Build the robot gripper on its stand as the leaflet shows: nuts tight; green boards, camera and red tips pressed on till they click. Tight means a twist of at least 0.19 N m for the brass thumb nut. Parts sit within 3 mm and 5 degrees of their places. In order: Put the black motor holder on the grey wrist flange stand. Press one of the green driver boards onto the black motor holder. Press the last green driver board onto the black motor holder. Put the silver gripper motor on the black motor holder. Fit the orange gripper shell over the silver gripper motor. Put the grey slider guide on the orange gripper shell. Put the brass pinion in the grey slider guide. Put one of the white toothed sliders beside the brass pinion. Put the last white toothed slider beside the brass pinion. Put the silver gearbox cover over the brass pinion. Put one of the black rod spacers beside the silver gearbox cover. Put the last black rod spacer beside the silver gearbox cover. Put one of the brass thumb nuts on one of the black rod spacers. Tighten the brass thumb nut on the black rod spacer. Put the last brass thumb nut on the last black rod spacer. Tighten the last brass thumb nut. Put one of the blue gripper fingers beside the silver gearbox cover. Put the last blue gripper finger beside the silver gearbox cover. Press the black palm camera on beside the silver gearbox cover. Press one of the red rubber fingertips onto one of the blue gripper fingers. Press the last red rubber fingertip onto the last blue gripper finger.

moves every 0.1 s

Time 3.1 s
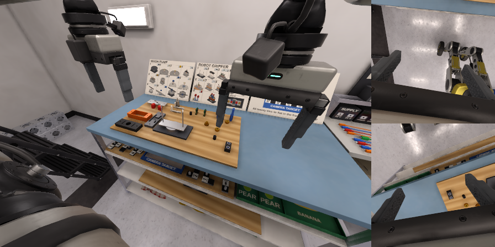C537 R530544296500600500413500550110e587500254 L451537327500600500587500450110e394499286 E530536

hold
B500500502
B500500509
B500500518
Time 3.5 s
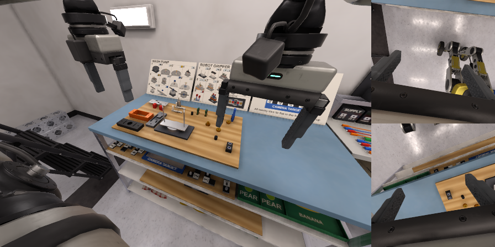C537 R530544296500600500413500550110e587500253 L451537327500600500587500450110e394499286 E530536

B500500527
L499500500 B500500535
B500500543
R499500500 B500500550
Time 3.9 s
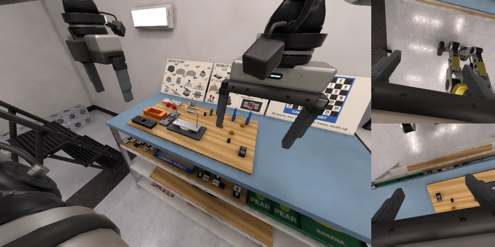C537 R530544296500600500413500550110e588500252 L450537327500600500587500450110e395499288 E530536

B500500557
L499500499 B500500563
B500500568
B500500572
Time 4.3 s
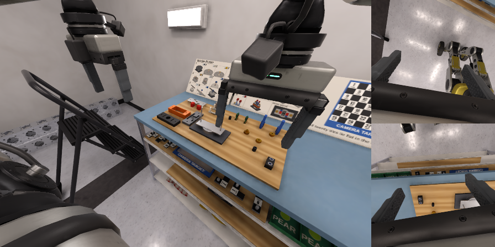C537 R530544296500600500413500550110e588500251 L450537327500600500587500450110e395499288 E530536

B500500576
B500500579
B500500581
B500500581
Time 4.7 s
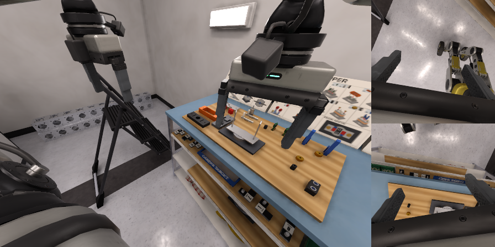C537 R530544296500600500413500550110e588500251 L450537327500600500587500450110e396499289 E530536

B500500581
B500500579
B500500577
L500500500 B500500574
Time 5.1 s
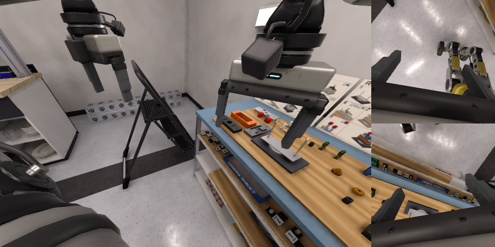C537 R530544296500600500413500550110e588500251 L450537327500600500587500450110e396499288 E530536

R500500500 B500500570
B500500565
B500500559
B500500553
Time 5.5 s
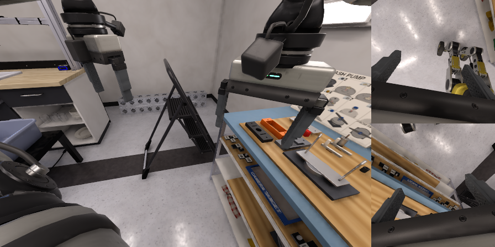C537 R530544296500600500413500550110e588500252 L450537327500600500587500450110e395499288 E530536

B500500546
L501500500 B500500538
B500500530
R501500500 B500500521
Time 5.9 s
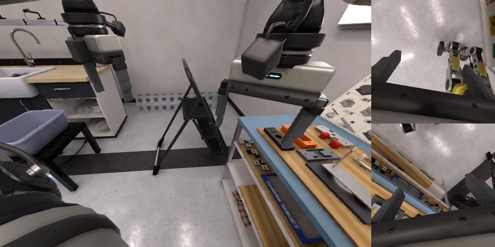C537 R530544296500600500413500550110e587500253 L450537327500600500587500450110e394499286 E530536

B500500512
L501500501 B501500504
B509500500
B521500500
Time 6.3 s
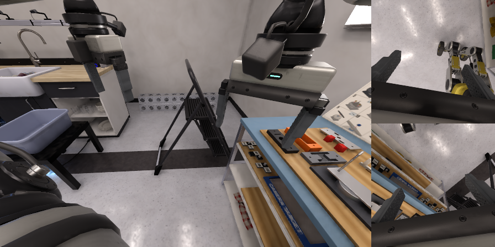C536 R530543296500600500413500550110e588500255 L451537327500600500587500450110e394499286 E530536

B534500500
L501501502 B545500500
B554500500
B559500500
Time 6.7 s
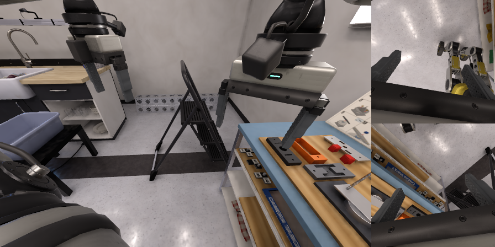C537 R530544296500600500413500550110e586500251 L451537327500600500587500450110e392499283 E530536

B562500500
B562500500
B559500500
B553500500
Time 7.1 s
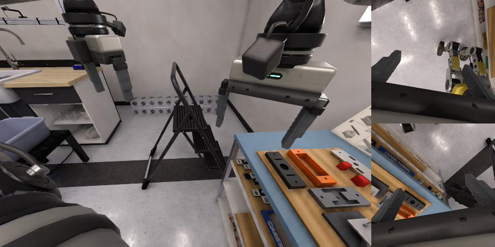C537 R530544296500600500413500550110e586500251 L451537327500600500587500450110e392499283 E530536

B545500500
B534500500
B522500500
hold
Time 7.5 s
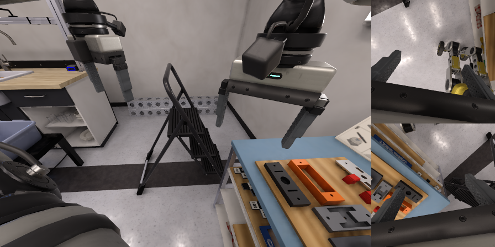C537 R530544296500600500413500550110e587500253 L451537327500600500587500450110e393499285 E530536

hold
hold
hold
hold
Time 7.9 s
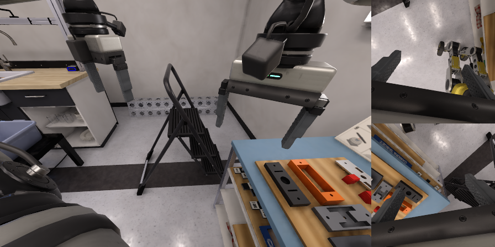C537 R530544296500600500413500550110e587500254 L451537327500600500587500450110e394499286 E530536

hold
hold
E495501
E477502
E449505
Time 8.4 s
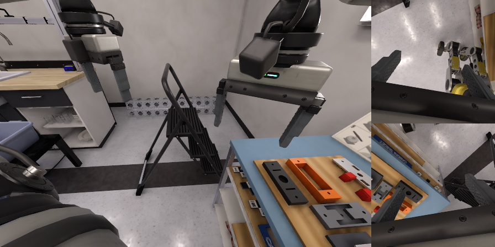C537 R528544297500600500412500548110e586500256 L448537326500600500588500453110e392499283 E529537

E417508
E388512
E365514
E350516
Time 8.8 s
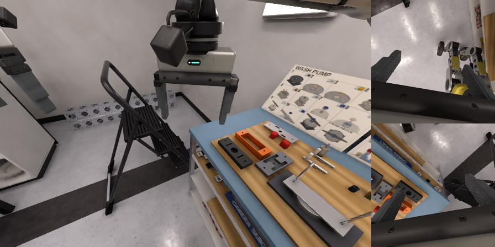C539 R496543303500600500400500507110e567499291 L412536296500600500600500494110e379498234 E504539

E345516
E350516
E364514
E387512
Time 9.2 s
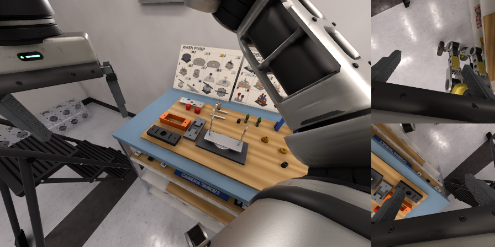C544 R447541283500600500421500439110e508497320 L389534222500600500579500561110e405496154 E462543

E417508
E451505
hold
hold
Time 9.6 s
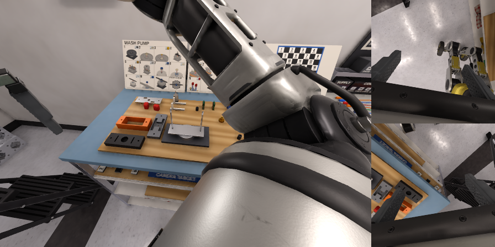C545 R436540271500600500436500423110e488497320 L393533198500600500564500577110e424496135 E450545

hold
hold
hold
hold
R500508508500510500500
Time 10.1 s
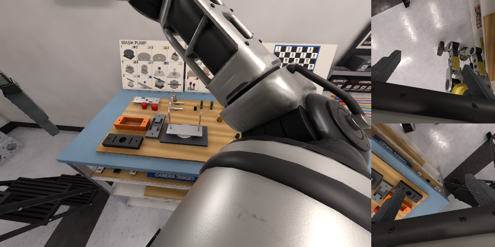C545 R436541271500600500436500423110e487497320 L393533197500600500563500578110e425496135 E449545

R499517516500521500466
R499525525500531500500
R499530530500538500500
R499533532500541500500e513508515
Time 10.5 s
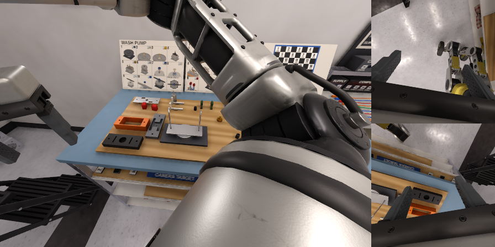C545 R435552282500600500407500464076e491500326 L393533197500600500563500578110e425496135 E449545

R499533532500542500500e513507514
R498533533500542500500e512509513
R499533533500542500500
R499533533500542500500
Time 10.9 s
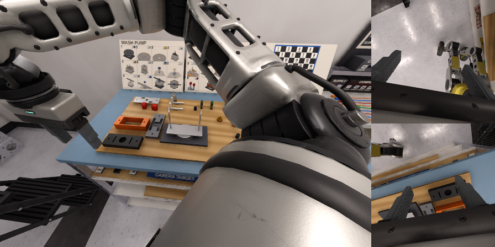C545 R435567297500600500404501527076e496504332 L393533197500600500563500578110e425496135 E449545

R499533532500542500500
R498533533501542500500
R498533533501542500500e505510507
R499533533500542500500e504510506
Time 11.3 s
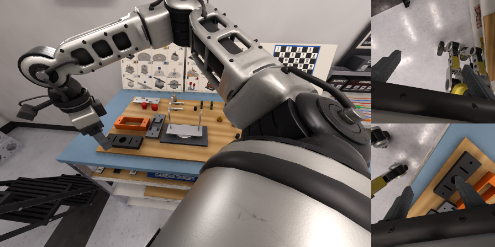C545 R434582311501600500439501579076e499510336 L393534197500600500563500578110e425496135 E449545

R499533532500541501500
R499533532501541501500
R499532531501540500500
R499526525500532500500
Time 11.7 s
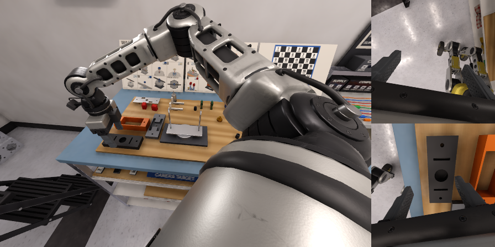C545 R434596325500600500495500600076e500516339 L393533197500600500563500578110e425496135 E449545

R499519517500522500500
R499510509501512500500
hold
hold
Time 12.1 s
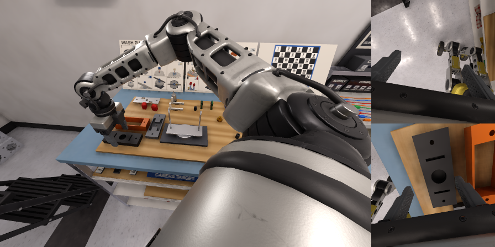C545 R433600328500600500511500599076e499519339 L393534197500600500563500578110e425496135 E449545

hold
hold
R497497507499500500487
R495495514499501500500
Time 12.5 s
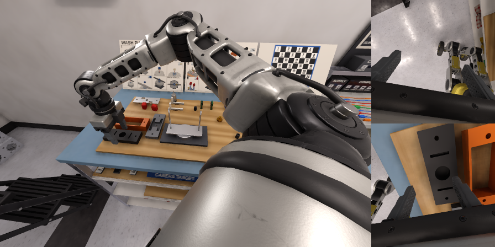C545 R432599330500600500511500599063e499519339 L393534197500600500563500578110e425496135 E449545

R494498516
R494502513500501501500
R496503507
R499501503
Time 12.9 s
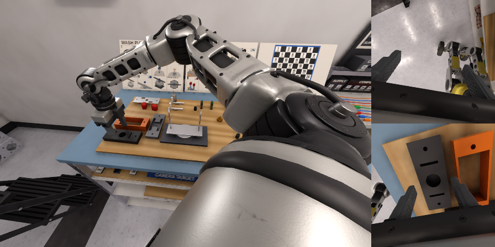C545 R431600335500600499512501599063e499520339 L393534197500600500563500578110e425496135 E449545

hold
hold
R500508500
R500516500
R500517499
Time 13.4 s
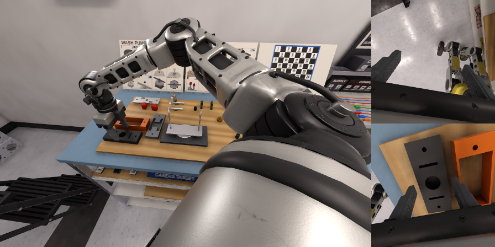C545 R431603335500600499512501599063e498522339 L393533197500600500563500578110e425496135 E449545

R500513499
R500510500
R500507501
hold
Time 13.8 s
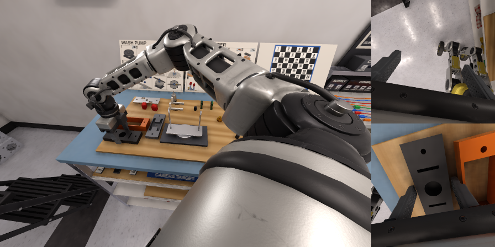C545 R431607335500600499512501599063e497525339 L393533197500600500563500578110e425496135 E449545

R500501500
R500500500501500499460
R500500500501500499460
R500500500500500500490
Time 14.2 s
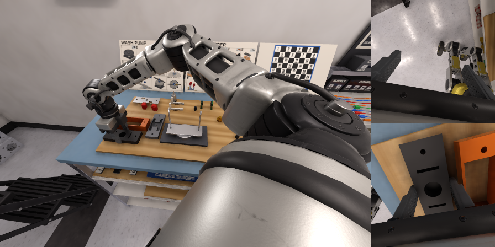C545 R430608335500600500512500599055e497525339 L393534197500600500563500578110e425496135 E449545

R500500500500501500490
R500500500500501500490
R500500500500500500500
hold
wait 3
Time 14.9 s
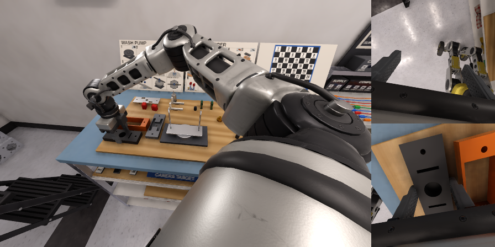C545 R430608335500600500513500599055e497525339 L393533197500600500563500578110e425496135 E449545

R500487500
R503473499e506482500
R518463495
R535461490
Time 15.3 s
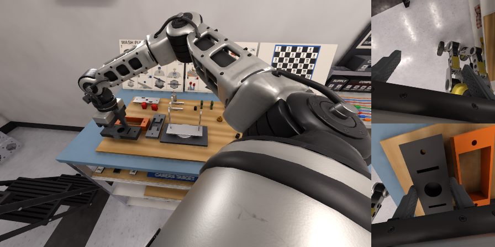C545 R434598334500600500513500599055e502518340 L393533197500600500563500578110e425495135 E449545

R546463487500499500500
R551467485
R553468484499499499500
R552468484e552486501
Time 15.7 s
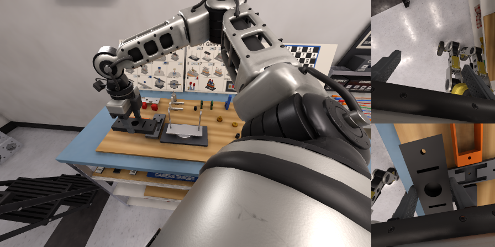C545 R455583328499600500511500599055e523509344 L393533197500600500563500578110e425495135 E449545

R552469485500499499500
R551470485
R541476488
R528484492
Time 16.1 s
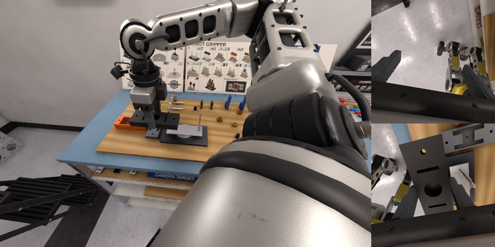C545 R476570322499600501511500599055e544508342 L393533197500600500563500578110e425496135 E449545

R514492496
hold
hold
hold
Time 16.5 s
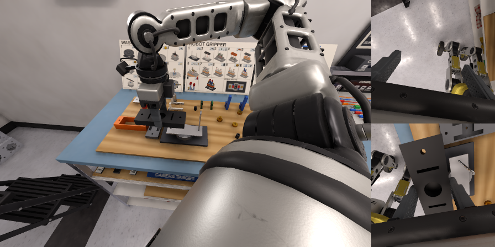C545 R479568321500600500511500599055e548508342 L393533197500600500563500578110e425496135 E449545

hold
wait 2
R515499515500499500500
R531499531
R538500537
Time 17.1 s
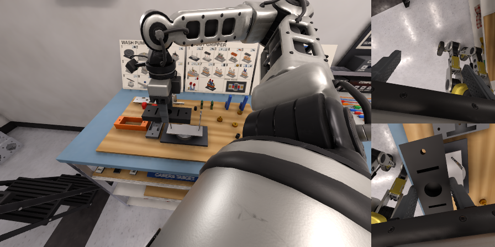C545 R486568327500600500510500600055e557514341 L393533197500600500563500578110e425496135 E449545

R535500535
R525501524500500499500
R514503514
R506505506
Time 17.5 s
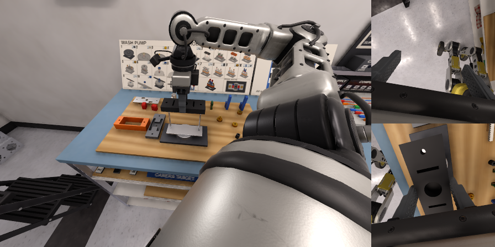C545 R497569338500600500510500600055e569525338 L393533197500600500563500578110e425496135 E449545

R501506502
R500506500
R500505500
R500505500
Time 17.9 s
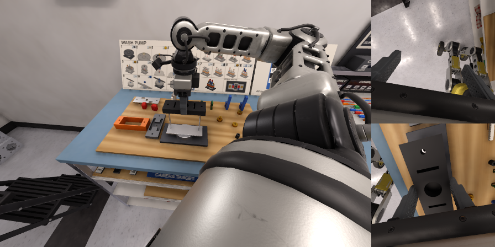C545 R497572338500600500510500600055e569526338 L393533197500600500563500578110e425496135 E449545

R500505500
hold
hold
hold
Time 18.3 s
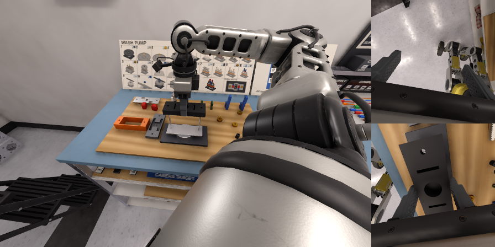C545 R497573338500600500510500600055e569526338 L393533197500600500563500578110e425495135 E449545

R500515500
R500531500
R500537500
R500536500
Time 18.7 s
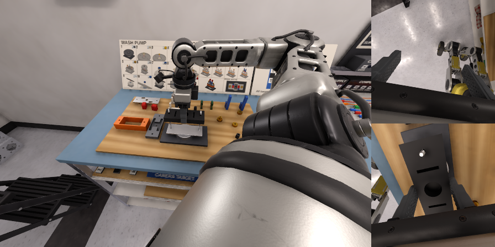C545 R497584338501600500510500600055e569528338 L393533197500600500563500578110e425495134 E449545

R500536500
R500534500
R500522500e499506502
R500510500e500505501
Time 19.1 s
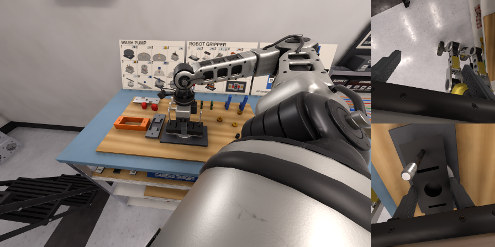C545 R497598338500600500510500600055e568530339 L393533197500600500563500578110e425495135 E449545

R500503500e501503501
hold
hold
hold
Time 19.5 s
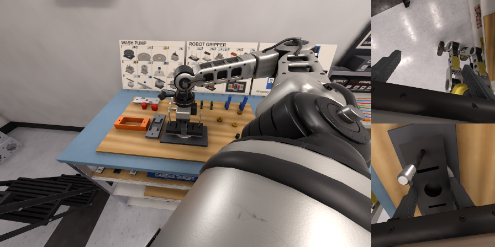C545 R497599339500600500510500600055e568531339 L393534197500600500563500578110e425496135 E449545

R500501500500500500510
hold
hold
hold
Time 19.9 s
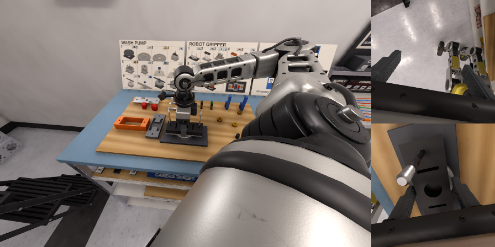C545 R497599338500600500510500600065e568531339 L393534197500600500563500578110e425496135 E449545

R500498500
R500492500
R502485503500500500486
R509483520
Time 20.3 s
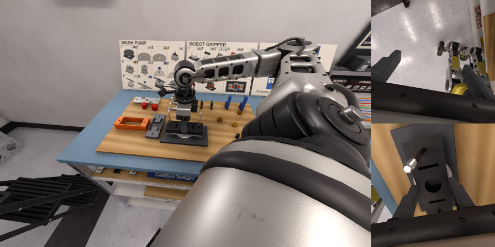C545 R498595339500600499509501600055e569531338 L393534197500600500563500578110e425496135 E449545

R518485539
R523492551
R525499553
R525502553
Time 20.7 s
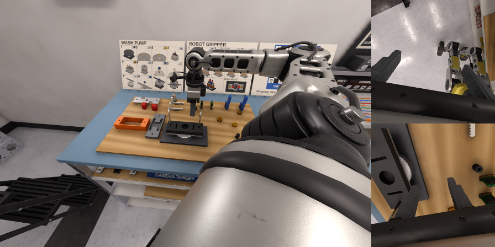C545 R508592361500600499510501600051e574533335 L393534197500600500563500578110e425496135 E449545

R525504553
R525505554
R523504552
R519503541
